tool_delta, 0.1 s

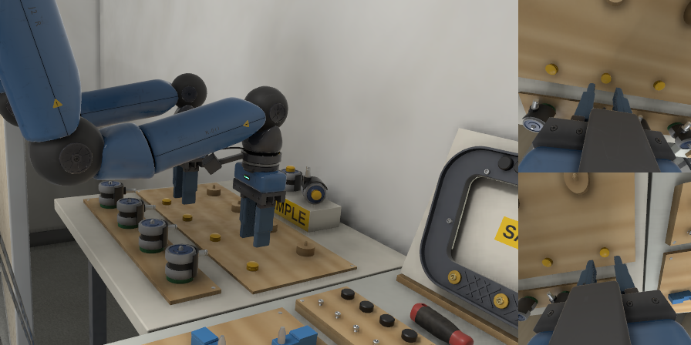R 17 351 860, -1 100 0, 53 0 -85, 35. L -137 359 1079, -1 100 0, 53 0 -85, 35. Base. Camera 417, 2 27 96, 100 -7 0

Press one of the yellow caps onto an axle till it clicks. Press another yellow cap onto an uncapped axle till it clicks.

R500501509500501500500 L507500501500501500499 B500500500
